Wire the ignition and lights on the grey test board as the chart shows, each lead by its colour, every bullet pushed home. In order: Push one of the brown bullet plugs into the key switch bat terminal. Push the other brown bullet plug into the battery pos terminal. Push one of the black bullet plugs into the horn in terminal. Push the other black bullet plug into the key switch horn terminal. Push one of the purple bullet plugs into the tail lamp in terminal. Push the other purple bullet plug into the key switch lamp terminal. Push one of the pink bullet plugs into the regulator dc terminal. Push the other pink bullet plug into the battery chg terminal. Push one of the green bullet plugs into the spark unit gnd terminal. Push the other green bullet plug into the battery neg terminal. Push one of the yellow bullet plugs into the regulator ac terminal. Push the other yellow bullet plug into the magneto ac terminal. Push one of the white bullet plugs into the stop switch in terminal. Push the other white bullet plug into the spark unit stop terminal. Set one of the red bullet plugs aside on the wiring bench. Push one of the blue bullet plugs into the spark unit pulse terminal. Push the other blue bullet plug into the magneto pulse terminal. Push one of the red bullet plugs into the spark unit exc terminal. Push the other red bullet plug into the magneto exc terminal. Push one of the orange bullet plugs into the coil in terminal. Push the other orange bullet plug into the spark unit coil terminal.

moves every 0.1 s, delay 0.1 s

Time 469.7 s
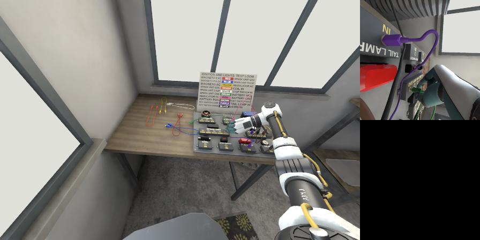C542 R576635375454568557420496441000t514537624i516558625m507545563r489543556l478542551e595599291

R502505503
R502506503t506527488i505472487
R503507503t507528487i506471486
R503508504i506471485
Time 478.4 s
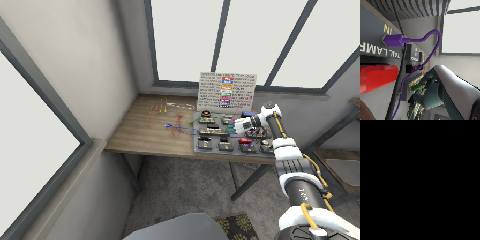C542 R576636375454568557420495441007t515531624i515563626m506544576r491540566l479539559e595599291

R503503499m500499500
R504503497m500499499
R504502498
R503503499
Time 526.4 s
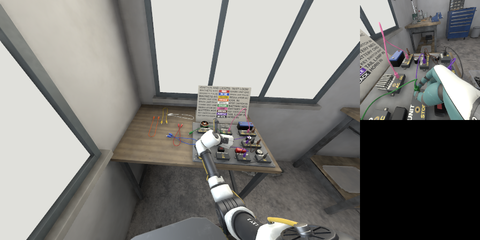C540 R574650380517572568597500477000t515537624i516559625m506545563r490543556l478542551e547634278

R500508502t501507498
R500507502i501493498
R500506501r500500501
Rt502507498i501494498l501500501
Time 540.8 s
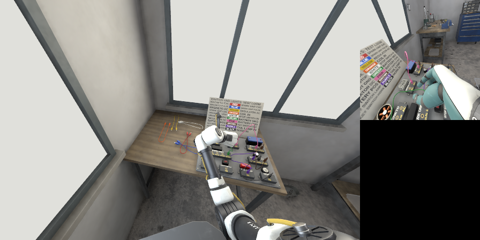C539 R571633373517572567597500476009t515530625i515564626m506543574r491540566l479539560e546635275

B492460573
B491458577
B490456580
B491455583
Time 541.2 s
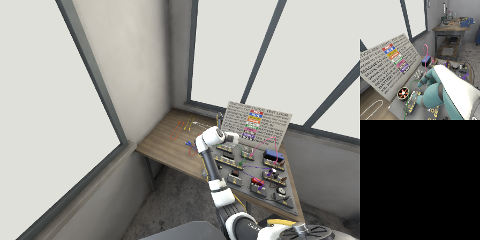C539 R572633370517572568597500476009t515530625i515564626m506543574r491540566l479539560e547636271

B492454585
B492454586
B491454587
B491454586
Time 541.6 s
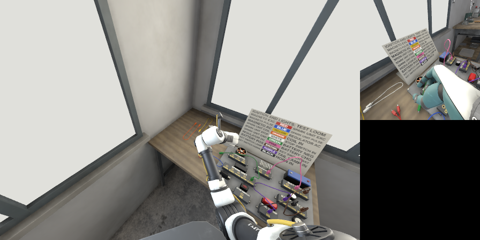C539 R571633370517572567597500476009t515530625i515564626m506543574r491540566l479539560e546636271

B491454585
B492456581
B492458577
B492460574
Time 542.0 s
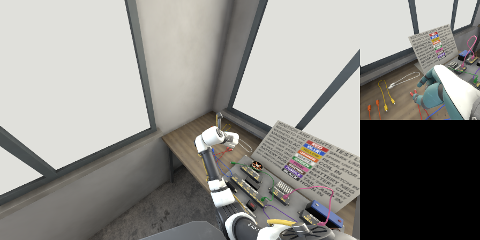C540 R571633370517572567597500476009t515530625i515564626m506543574r491540566l479539559e544635269

B492464567
B492467562
B492470556
B494475548
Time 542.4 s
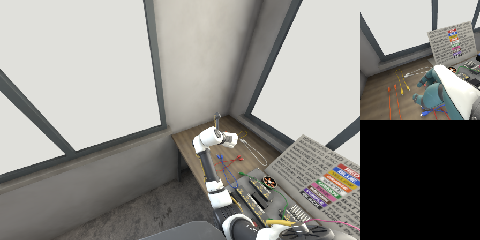C540 R566633368516572568597500476009t515530625i515564626m506543574r491540566l479539559e537636268

B495479540
B496483532
B497487523
B498492514
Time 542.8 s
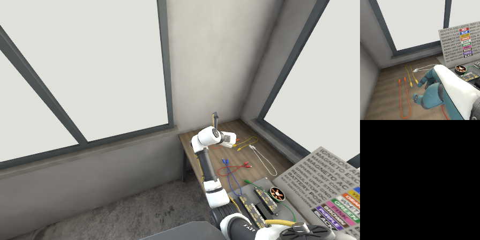C540 R565633368517572567597500476009t515530625i515564626m506543574r491540566l479539559e534636269

hold
hold
hold
hold
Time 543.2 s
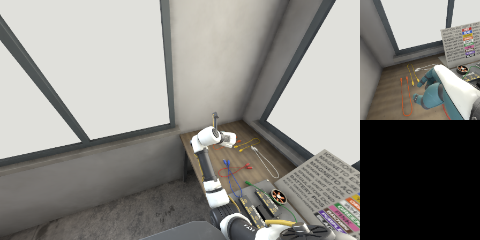C540 R565633368517572567597500476009t515530625i515564626m506543574r491540566l479539559e535636269

hold
R503500503499497500500
R507498509498492500500
R514497520496485499500
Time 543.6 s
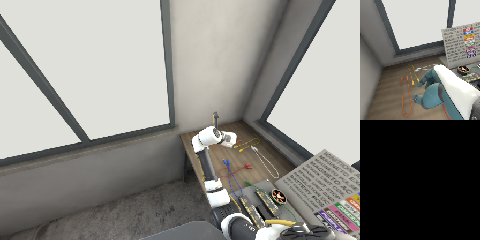C540 R566633369515573567598500478009t515530625i515564626m506543574r491540566l479539559e536636269

R520497529494478498500
R527497536492471497500
R530497537491465496500
R529498532492462495500
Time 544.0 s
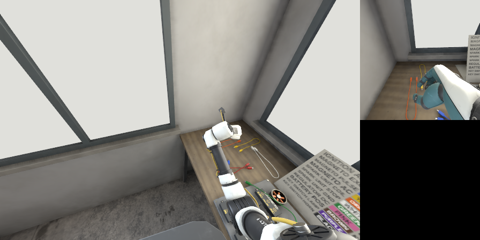C540 R574633381496578562599497510009t515530625i515564626m506543574r491540566l479539560e551632274

R527499525492461494500
R523501514493461494500
R519501504493462494500
R516503496494464493500
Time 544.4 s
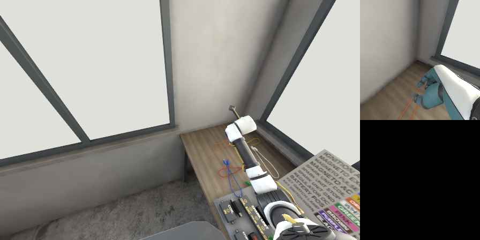C540 R583633390474586545581494559009t515530625i515564626m506543574r491540566l479539560e575622275

R514504493495465493500
R512506491496467493500
R510505489497468494500
R509505488498470493500
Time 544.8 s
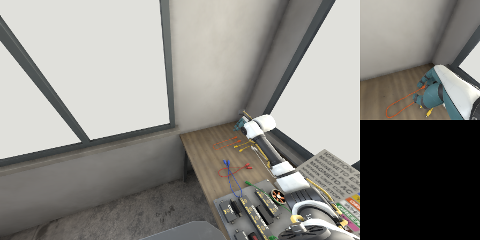C540 R588635387466591524545493589009t515530625i515564626m506543574r491540566l479539560e592610272

R508504486499471493500
R507505485499471493500
R506505483499471493500
R506506482500470493500
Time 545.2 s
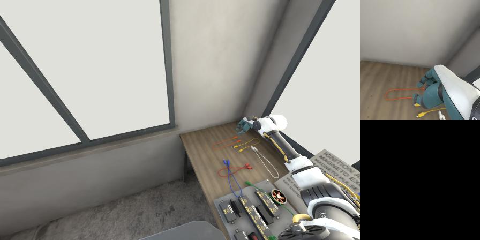C540 R592638382468595508505493600009t515530625i515564626m506543574r491540566l479539560e599601271

R506506481501470493500
R506506479502469493500
R505506477503467492500
R505507474504466492500
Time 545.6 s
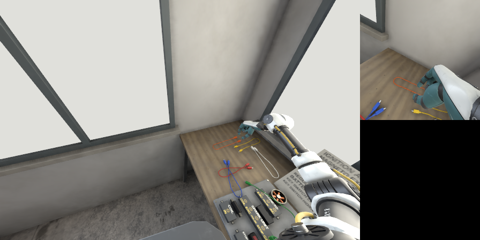C540 R594641375477597497464494593009t515530625i515564626m506543574r491540566l479539559e601597273

R505508472505465492500
R505508470506463493500
R505509468507462493500
R504509466508462494500
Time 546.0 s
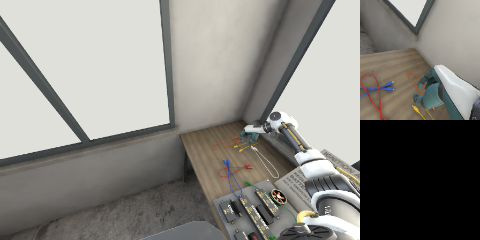C540 R597644366488599495424494564009t515530625i515564626m506543574r491540566l479539559e601595274

R504510463508462494500
R504510461509461495500
R504511459509461497500
R504511456510460498500
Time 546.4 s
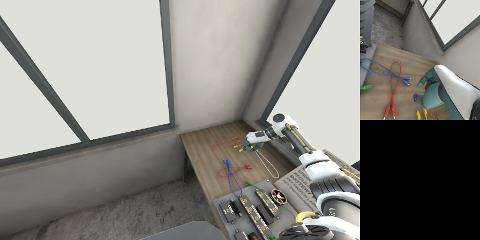C540 R598649353496600503401496516009t515530625i515564626m506543574r491540566l479539559e603594272

R503511454510461499500
R502511451510462499500
R501511450509465500500
R499510453507470501500
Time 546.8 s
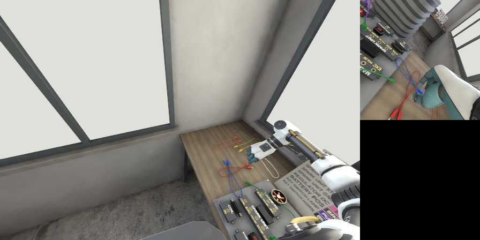C540 R598654337493599512407498464009t515530625i515564626m506543574r491540566l479539559e609588265

R499507458506476501500
R499504468504483501500
R499501477503489500500
R499500485
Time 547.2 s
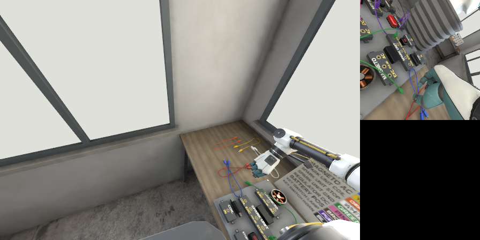C540 R597657324487598516422500437009t515530625i515564626m506543574r491540566l479539559e615575261

R500498490501498500500
hold
R499496494500500500500
hold
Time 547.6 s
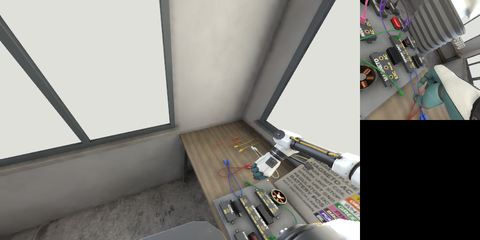C540 R597658322486598516424500435009t515530625i515564626m506543574r491540566l479539559e615571261

hold
R500503495501501500500t500499500i500502500
R499510495501502499500
R498522496500504499500t500499500
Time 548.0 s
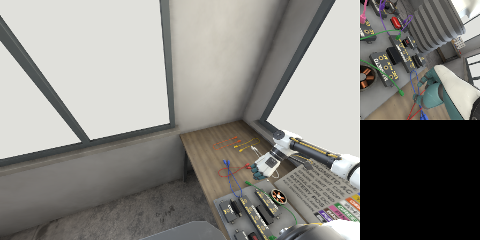C540 R597659322486598516424500436010t515529625i516565626m506543574r491540566l479539559e615573261

R497531496500505498500
R495537497500506499500
R495536497500505499500
R496529498500504499500
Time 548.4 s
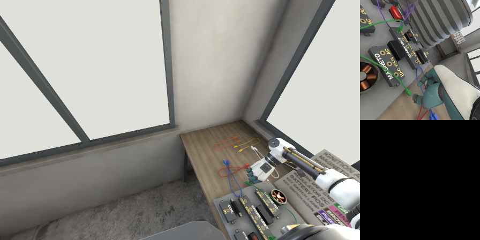C540 R596672322488598516419500441011t515529625i516565626m506543574r491540566l479539559e611589258

R498522498
R499514498
R499510497500501499500
R500506497
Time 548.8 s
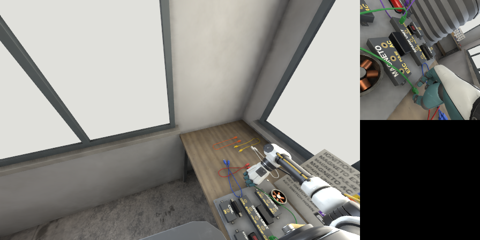C540 R596681323489598516418500443011t515529625i516565626m506543574r491540566l479539559e605601258

R500503498
R500501498
Ri499500500
hold
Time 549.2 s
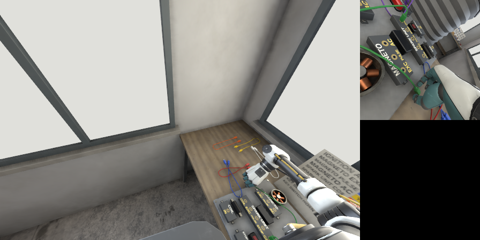C540 R596682323489598515418500443011t515529625i516565626m506543574r491540566l479539559e603603258

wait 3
R500497496
R499497495
hold
hold
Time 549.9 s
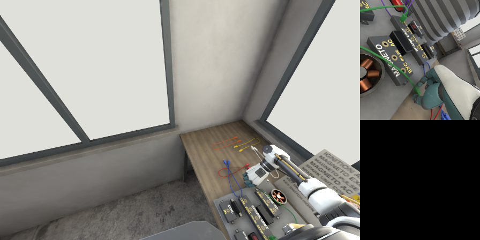C540 R596682322489598515418500443011t515529625i515565626m506543574r491540566l479539559e604603258

hold
Rt500506500i501494500
hold
Rt500506500i501493500
Rt500505500i501494500
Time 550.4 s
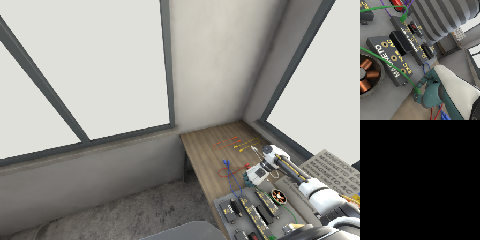C540 R595682322489598515418500443004t515533625i516561626m506543574r491540566l479539559e604603258

Rt500502499i500497499
Rt501506498i501493498m500500499r499501499l500500499
Rt501511496i502489496m500500497r500500497l500500497
Rt501507498i501493498r500500497l501500497
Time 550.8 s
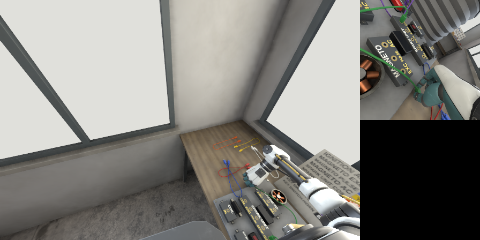C540 R595682322489598515418500443001t515534625i516558626m506543574r490540565l479539559e604603258

Rm500500497r500500497
Rm500500497r500500497l501501498
Rm500500497l500500498
hold
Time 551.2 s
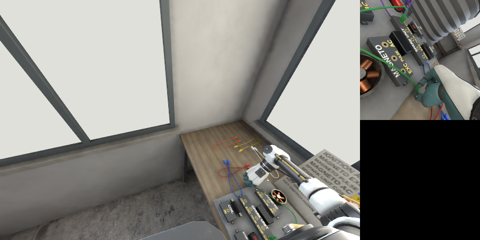C540 R595682322489598515418500443001t515535624i516558626m506543570r490540561l479540556e604603258

Rm500500497r500501498l500501498
Rt501507498i501493497
R500497497t501511496i502489495m500500497
R500495497t501512496i502488495r499501498l500501498
R499491497m500501498
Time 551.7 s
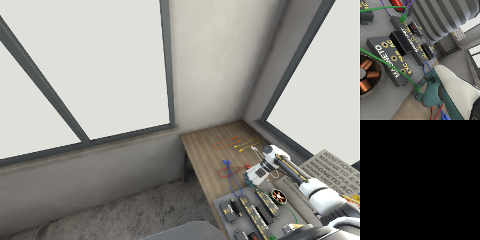C540 R595682322489598515418500443000t515535624i516558625m507544566r490541559l479541553e604603258

R498486498i502488496m500501498
R496478499r500501499
R494471500
R489464500499501499500
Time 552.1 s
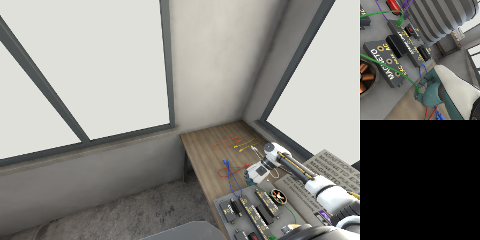C540 R594676322489598515418500443001t515536624i516558625m507545563r490542557l478542552e607598257

R483460501498503499500r500501499l500500499
R474457502496505499500
R467456502495506498500t502513496i502487495
R461457503493508498500t502516495i503484494
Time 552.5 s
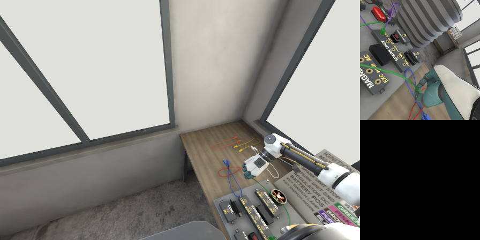C540 R586661324491599511415499447001t515536624i516558625m507545563r490543556l478542551e613584259

R457458504493509498500t502512496i502488496m500500499
R454460505492509499500
R455463505492509499500t502514496i502485495
R461469504493508499500t502516494i503482493
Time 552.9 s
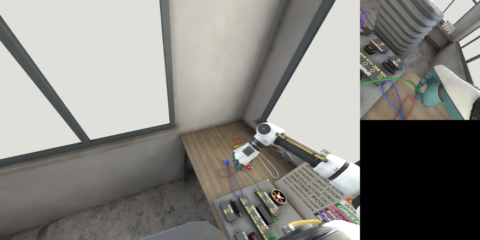C540 R570645327495600502410496457000t515536624i516558625m507545563r490543556l478542551e613581262

R468474503494507499500t502511496i502487495
R478482501496505499500
R485488500497503500500i502488496
R492494499
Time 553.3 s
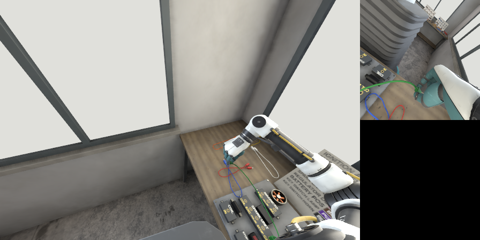C540 R559636329496600495407494465001t515535624i516557625m507545562r490543556l478542551e607592266

hold
hold
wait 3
R500500497
hold
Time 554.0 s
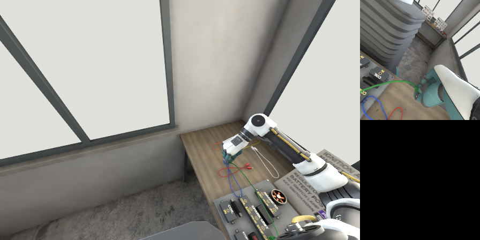C540 R557635329495600494406493465001t515535624i516557626m507545562r490543556l478542551e606594267

hold
hold
B500500499
B501502495
B502504487
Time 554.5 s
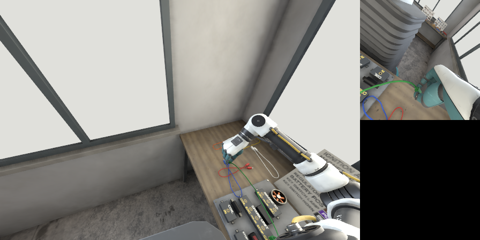C540 R557635329495600494406493465001t515535624i516557626m507545562r490543556l478542551e606593267

B504507479
B506509471
R499500497 B508511464
B509513456
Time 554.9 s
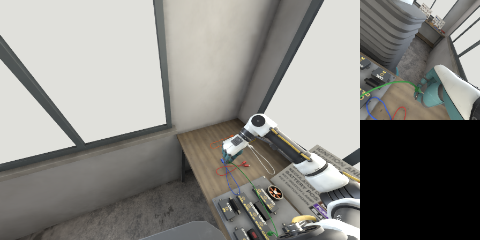C540 R557635329495600494406493465001t515535624i516557626m507545562r490543556l478542551e606593267

B510515450
B511517444
B513518437
B514520432
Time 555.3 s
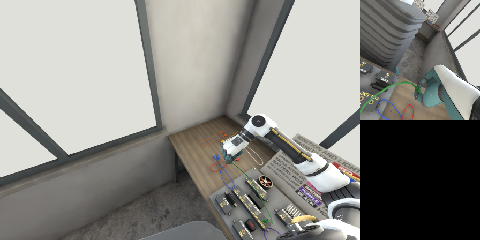C540 R558635328496600494406494465001t515535624i516557626m507545562r490543556l478542551e608592266

B515522427
R505499496 B516523423
B517523419
B518524417
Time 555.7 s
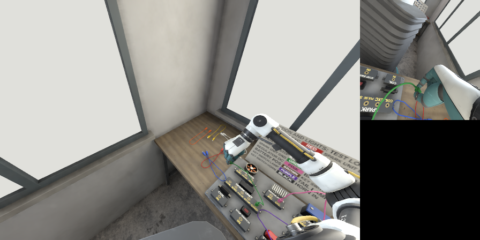C540 R561635328496600493406494465001t515535624i516557626m507545562r490543556l478542551e612590265

R502499496 B518525414
B519526412
B519526411
R501499496 B518526412
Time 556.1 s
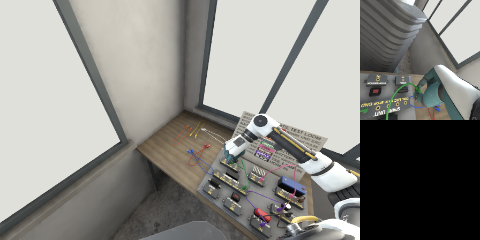C540 R561635328495600494406493465001t515535624i516557626m507545562r490543556l478542551e612589265

B517526412
B517526412
B518525414
R504503501 B517524417
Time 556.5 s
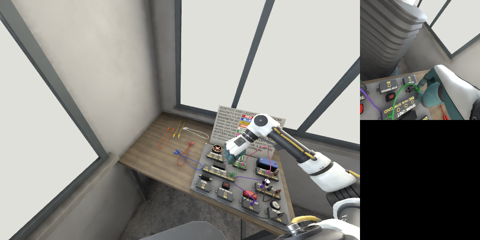C539 R563634330496600494406494465001t515535624i516557626m507545562r490543556l478542551e614591268

B516523421
B515522426
B515521430
B514519436
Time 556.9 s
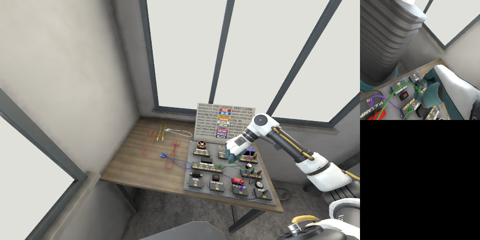C539 R564635331495600494406494466001t515535624i516557626m507545562r490543556l478542551e614592269

B513517441
R500502503499500500500 B511516448
B510514455
B508512462
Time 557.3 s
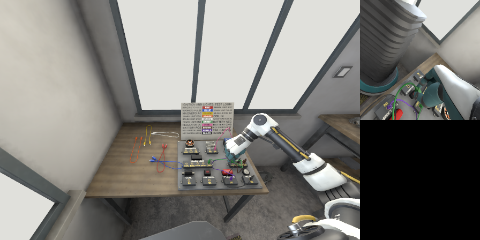C539 R564634333495600494406494466001t515535624i516557626m507545562r490543556l478542551e611595275

B507509468
B505507476
B503505484
B501503492
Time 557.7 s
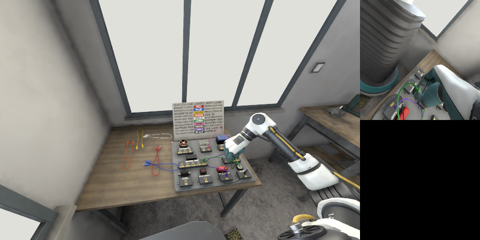C539 R563635334495600493406493466001t515535624i516557626m507545562r490543556l478542551e610597275

hold
hold
hold
R503501505499502499500t502513496i503485494
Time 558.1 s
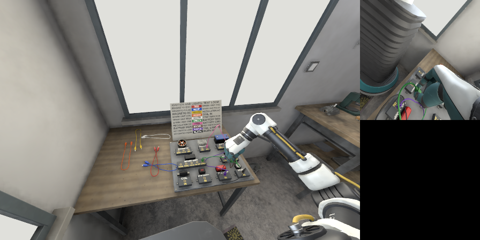C539 R563635334496600493406494466001t515535624i516557626m507545562r490543556l478542551e610597276

R506500508498506497500t502516495i503482493
R512499514497511495500t502517494
R516498519496517493500
R522497525494523490500
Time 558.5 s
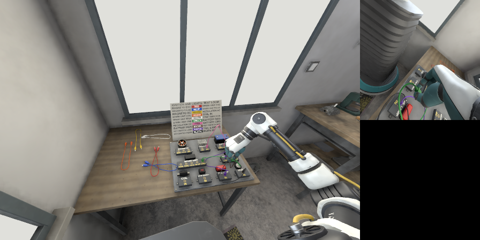C539 R565634336498600491404496473000t515535624i516557625m507545562r490543556l478542551e609597276

R526496529492528489500
R529496532491532488500
R530496532491535489500t503521492i504478490
R529497530492536489500t503525490i505475488
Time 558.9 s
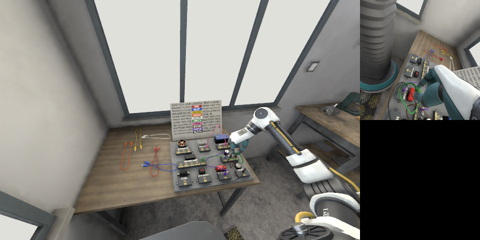C539 R575632345507598480401508508000t515536624i516557625m507545562r490543556l478542551e607598281

R528497528493537490500t504528488i506472485
R526497526494538491500t505531485i506469482
R524498525495539491500t505534483i507466480
R522499523496538492500t506536481i508465479
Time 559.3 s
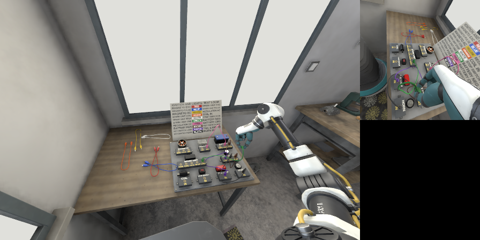C539 R586631354505594466418524553000t515536624i516556625m507545562r490543556l478542551e604598285

R520499522497538493500
R517499520498538493500
R515500519499538493500
R513502517500537494500
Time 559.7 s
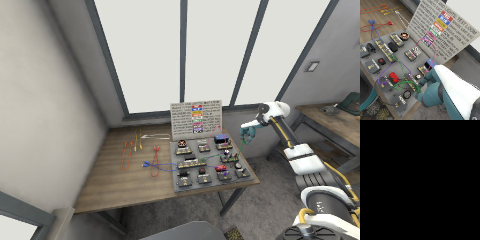C539 R593630361495592461458534584000t515536624i516556625m507545562r490543556l478542551e604597285

R512502516500537494500t505529487i506470484m500501500r500501499
R509502515501537494500t503521492i504478490m500501499l500501499
R506502514502538494500t503518494i503481492
R504504512504538494500t504522491i504477489
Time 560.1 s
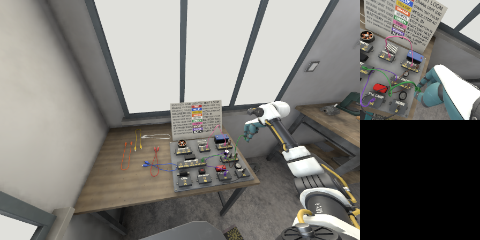C539 R596630366483593466507535593000t515536624i517557625m507545562r490543555l478542550e603599284

R502505510505538494500t504527488i505474487m500500501l501500501
R499506509506538494500t505530486i506471484
R496506508507539494500t505533484i507468482r500500501
R493507507508539494500t506536481i508465478
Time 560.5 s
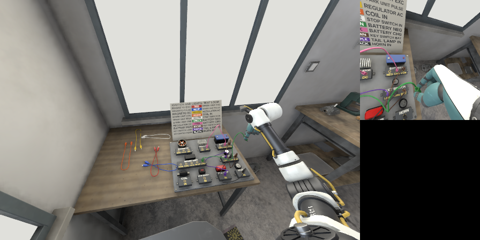C539 R597631370478596483555527579000t515536624i516556625m507546562r490543555l478542550e599606284

R490508506510539494500
R487509504512538494500i508465479
R484511502513537494500
R480512500515537494500
